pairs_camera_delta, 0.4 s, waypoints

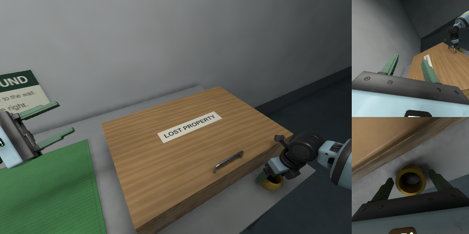R 367 230 626, -7 69 72, 96 -14 23, 94. L -276 4 388, 80 -47 38, 49 87 6, 61. Base. Head 0 40. Camera 615, 0 -76 -64

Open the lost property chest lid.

R: position x=-6 y=-71 z=-68 rotation rx=+1.2 ry=+2.8 rz=+2.9 grip=-3 | L: position x=+0 y=+0 z=+0 | base forward=+0 left=+0 turn_left=+0.0 | head pan=-0.2 tilt=+0.0
